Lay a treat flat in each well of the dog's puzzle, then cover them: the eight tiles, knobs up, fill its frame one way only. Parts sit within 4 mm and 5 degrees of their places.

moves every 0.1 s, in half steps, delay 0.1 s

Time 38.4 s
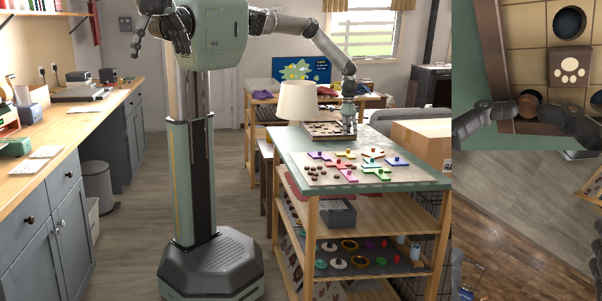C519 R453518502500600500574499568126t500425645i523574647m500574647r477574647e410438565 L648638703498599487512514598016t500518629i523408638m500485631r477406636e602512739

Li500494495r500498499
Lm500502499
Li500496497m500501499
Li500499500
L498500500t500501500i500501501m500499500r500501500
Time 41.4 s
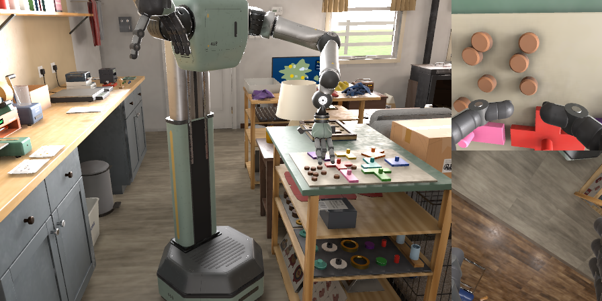C519 R453518502501600501574499568126t500425645i523574647m500574647r477574647e410438565 L589634601500599487503513599023t500521629i523402633m500481630r477398629e609527673

hold
hold
hold
hold
hold
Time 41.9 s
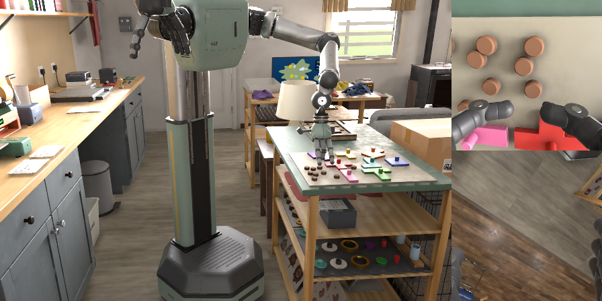C519 R453518502501600501574499568126t500425645i523574647m500574647r477574647e410438565 L589634600500599486503514599023t500521629i523402633m500481630r477398629e609528672

hold
L502498504
hold
hold
hold
L500514502
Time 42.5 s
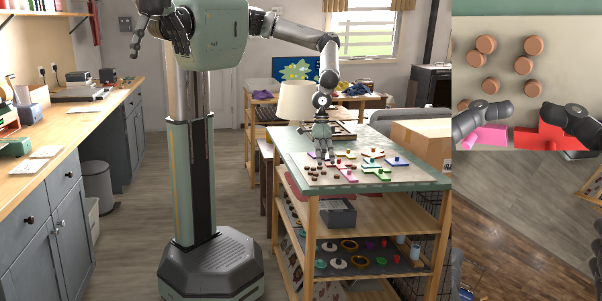C519 R453518502501600501574499568126t500425645i523574647m500574647r477574647e410438565 L589634600500599486503514599023t500521629i523402633m500481630r477398629e609527672

L500528502
L500534504
L500532504
L500524504
L500514502
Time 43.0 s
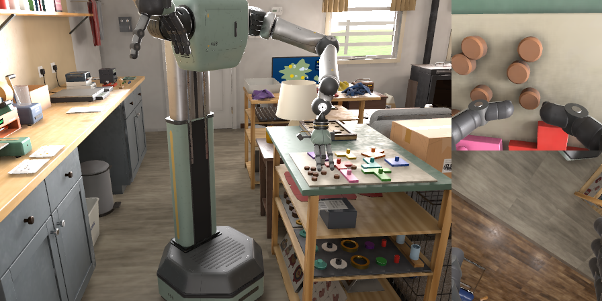C519 R453518502501600501574499568126t500425645i523574647m500574647r477574647e410438565 L589641601500599487503513599023t500521629i523402633m500481630r477398629e608531672

hold
L498500502
hold
hold
L500500502t500498500m500501500
L500502502t500495500m500505500
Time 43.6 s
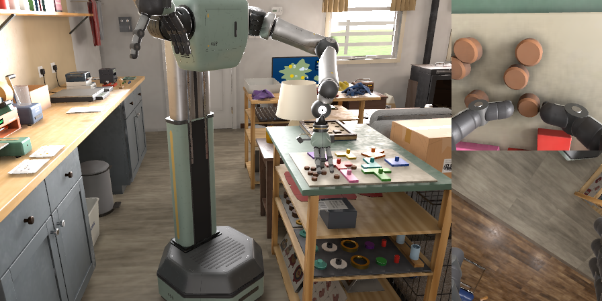C519 R453518502501600501574499568126t500425645i523574647m500574647r477574647e410438565 L589643600500599486503514599023t500521629i523402633m500481630r477398629e607532671

hold
Lt500496500m500505500
Lt500501500m500501500
Lt500500499i500497497m500503498r500502502
L500498502i500499499r500504503
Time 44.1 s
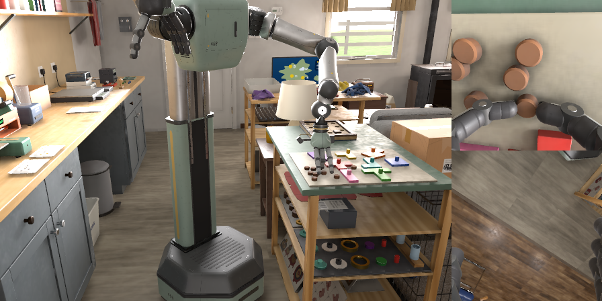C519 R453518502501600501574499568126t500425645i523574647m500574647r477574647e410438565 L589643600500599486503514599016t500518629i523402633m500484631r477398629e607533671

L500494502t500498499i500500499m500503499r500505504e502492496
L500482502i500500499r500505504e504486498
L500470504i500499499r500504503e508482506
L505450516m500503499r500504503e513476519
L510438535t500498499i500497498r500504503e520466537
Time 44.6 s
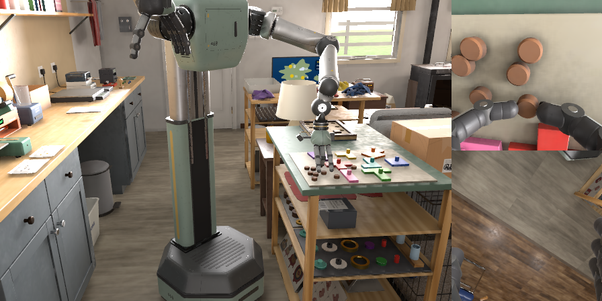C519 R453518502501600501574499568126t500425645i523574647m500574647r477574647e410438565 L589640601500599486503514599016t500518629i523407637m500484631r477403634e608530672

L523450567e523466567
L535472598r500503502e521472597
L544490620e514476615
L548498626r500502502e504478620
L548500630e494476624
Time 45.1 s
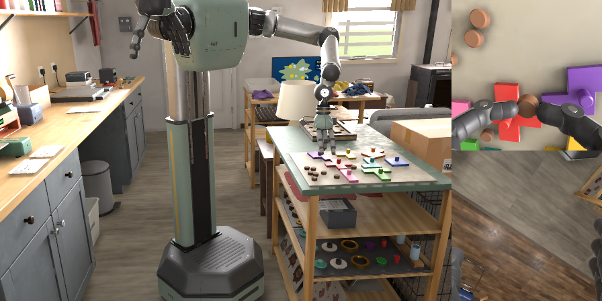C519 R453518502501600501574499568126t500425645i523574647m500574647r477574647e410438565 L596629621500599486503514599016t500518629i523404635m500485631r477408637e613522693

L546500628e484474619
L546500630
L546500628
L546500628
L548500630
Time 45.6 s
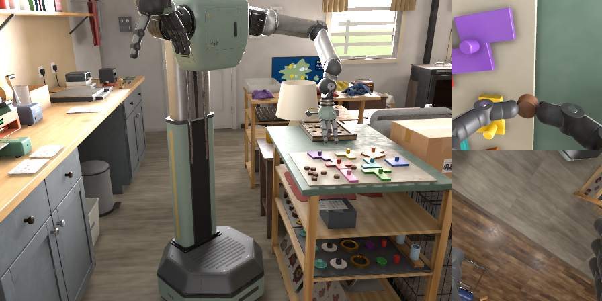C519 R453518502501600501574499568126t500425645i523574647m500574647r477574647e410438565 L609629656500599486503514599016t500518629i523404635m500485631r477409638e608515727

L548500630
L546498630500502500500
L546498626
L546502626
L537512606
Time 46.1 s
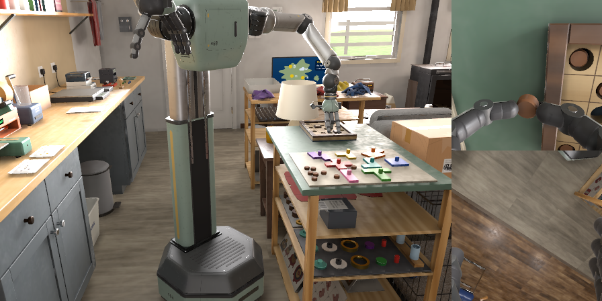C519 R453518502501600501574499568126t500425645i523574647m500574647r477574647e410438565 L621629689500599486504514599016t500518629i523404635m500485631r477409638e595507750

L530522586
L518524551
L507518522
L500510508
hold
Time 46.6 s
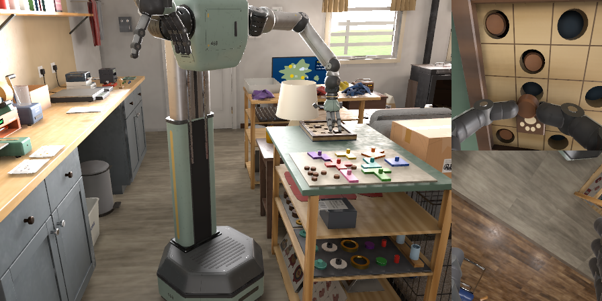C519 R453518502500600500574499568126t500425645i523574647m500574647r477574647e410438565 L630634712500599486504514599016t500518629i523404635m500485631r477409638e592505753

hold
hold
hold
hold
L498498498
L498498496
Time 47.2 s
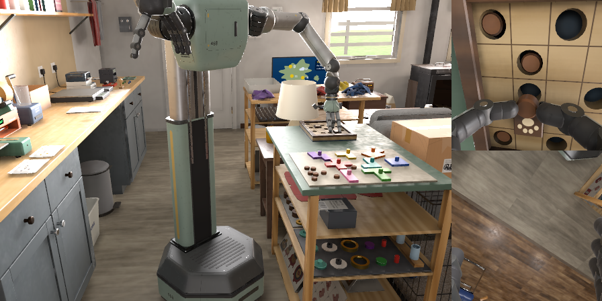C519 R453518502500600500574499568126t500425645i523574647m500574647r477574647e410438565 L630635712500599486504514599016t500518629i523404635m500485631r477409638e592506753

hold
hold
hold
L496504502t500499500
L496510502r500499499
L496512502i500499499r500498498
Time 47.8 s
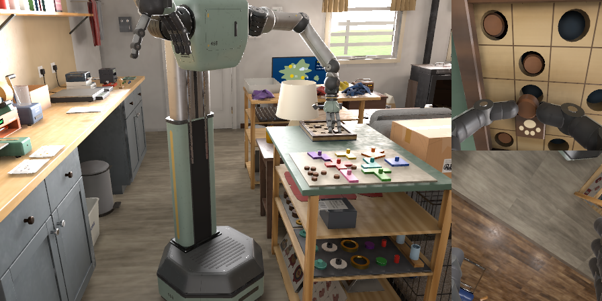C519 R453518502501600500574499568126t500425645i523574647m500574647r477574647e410438565 L629636711500599486504514599016t500518629i523404635m500485631r477409638e593506752

L498514502r500497498
L498512502i500498498r500497498
L498506500m500502499r500497498
L498502500i500496497
hold
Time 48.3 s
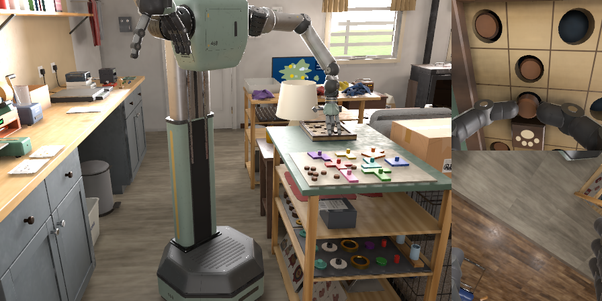C519 R453518502500600501574499568126t500425645i523574647m500574647r477574647e410438565 L629639712500599486504514599016t500518629i523406636m500485631r477405636e594507751

Lr500499499
Lr500499499
Lt500499500
Lt500499500i500501500m500501500
L498500500t500501500i500501501m500499500r500501501
Lr500501501
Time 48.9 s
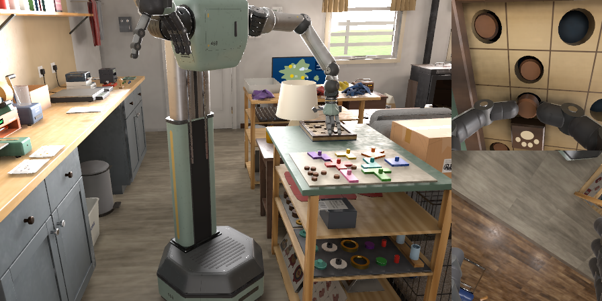C519 R453518502501600500574499568126t500425645i523574647m500574647r477574647e410438565 L629639712500599486504514599016t500518629i523402633m500485631r477404634e594507751

L498498500t500500499i500500501m500500499
L498488500t500501500i500499500m500498500r500499499
L494474492t500503500i500497497m500496500r500496497
L483462469i500496496r500494495
L471458445t500502500i500497497
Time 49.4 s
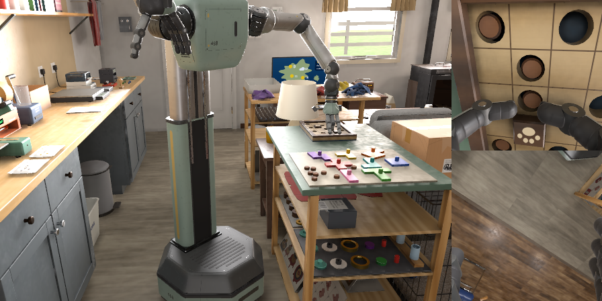C519 R453518502500600501574499568126t500425645i523574647m500574647r477574647e410438565 L629638711500599486504514599017t500519629i523402633m500484630r477404635e593506752

L456470416500498500500m500499500r500496497
L447488393
L442496381500498500500
L442498381500496500500
L442498383e548526426
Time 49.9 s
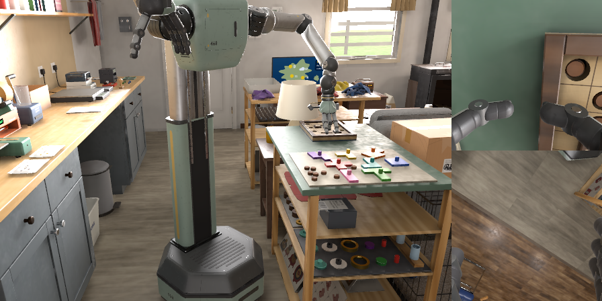C519 R453518502501600500574499568126t500425645i523574647m500574647r477574647e410438565 L617631686500599486503514599023t500521629i523402633m500480631r477398629e597508747

L440498381500498502500e550524414
L444496381500498500500
L440500383500498500500
L440500381500498500500
L440500379500498500500
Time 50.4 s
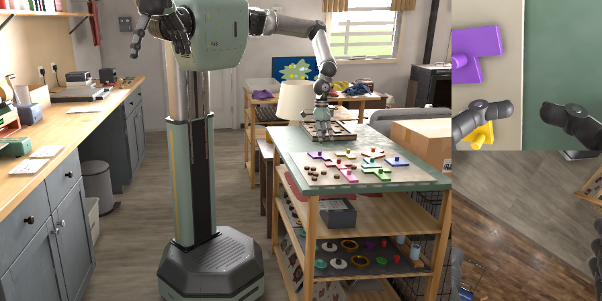C519 R453518502500600500574499568126t500425645i523574647m500574647r477574647e410438565 L601631653500599486500514599023t500521629i523402633m500480631r477398630e609516724

L442502379498496500500e518528373
L440504381
L444504383500498500500
L442506385500498500500
L447506397e478522385
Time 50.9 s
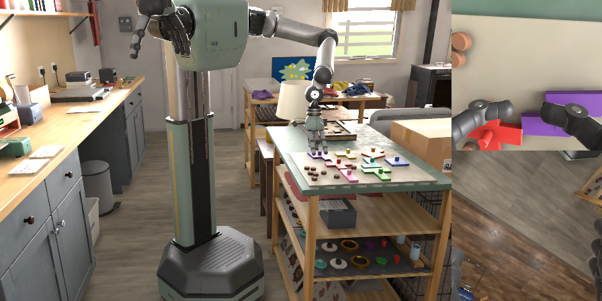C519 R453518502500600501574499568126t500425645i523574647m500574647r477574647e410438565 L586632620500599486498514599023t500521629i523402633m500480631r477398630e612525689

L456504416498498500500e475516407
L473502445e481510441
L487502475
L496500494500500500500
hold
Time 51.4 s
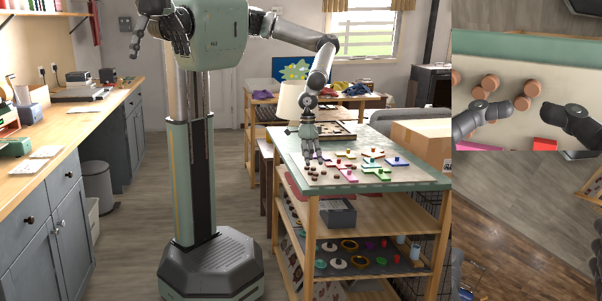C519 R452518502501600501574499568126t500425645i523574647m500574647r477574647e410438565 L576634600501599486496514599023t500521629i523402633m500480631r477398630e607529668

hold
hold
hold
hold
L502500506
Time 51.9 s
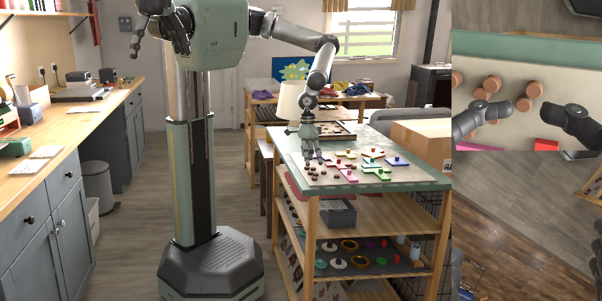C519 R453518502501600501574499568126t500425645i523574647m500574647r477574647e410438565 L576634599500599486496514599023t500521629i523402633m500480631r477398630e607529667

hold
hold
hold
L500512502
L500526502
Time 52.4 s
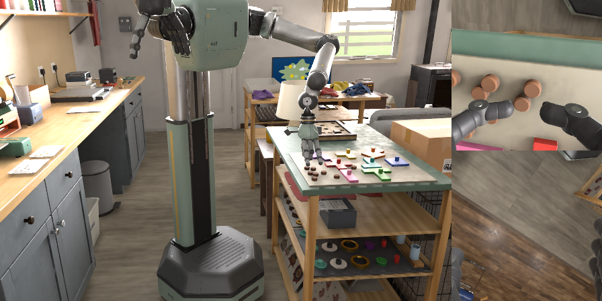C519 R453518502501600501574499568126t500425645i523574647m500574647r477574647e410438565 L576634600500599486496514599023t500521629i523402633m500480631r477398630e607529668

L500532504
L500532504
L500522502
L500514502
hold
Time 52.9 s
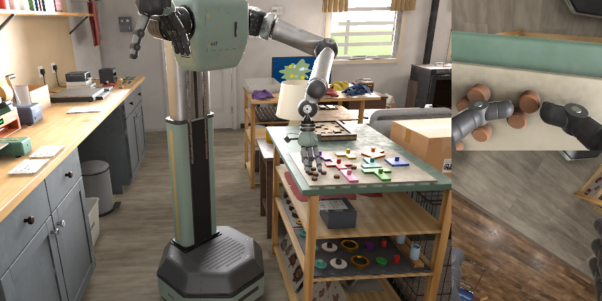C519 R453518502501600501574499568126t500425645i523574647m500574647r477574647e410438565 L576642600500599487496513599023t500521629i523402633m500480631r477398630e605534667

hold
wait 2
L500500502t500498500i500495496m500502500
Lt500494500m500505500
L500500504
L500500504m500505500
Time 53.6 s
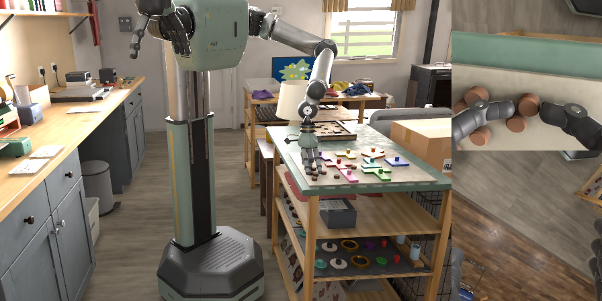C519 R453518502501600501574499568126t500425645i523574647m500574647r477574647e410438565 L576643600501599486496514599020t500520629i523400632m500482631r477398630e605534667

Lt500501500m500501500
Lt500500499i500501500m500504498r500501501
L500498502i500502502r500503503
L500494502t500499499i500503503m500504498r500504504
L500484502i500502502r500504504
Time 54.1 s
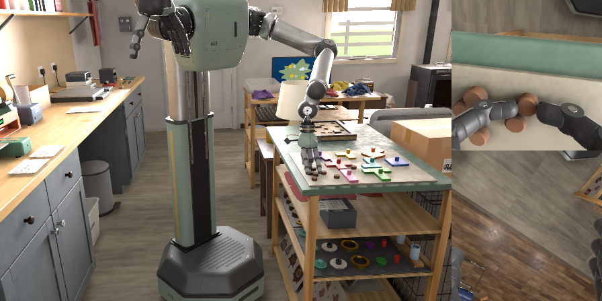C519 R453518502501600501574499568126t500425645i523574647m500574647r477574647e410438565 L576643600501599486496514599016t500518629i523401632m500484631r477399630e605534667

L502472504
L505452512t500498499r500502502
L513440527i500501501e521462525
L531452554e527462555
L548470582e528470587
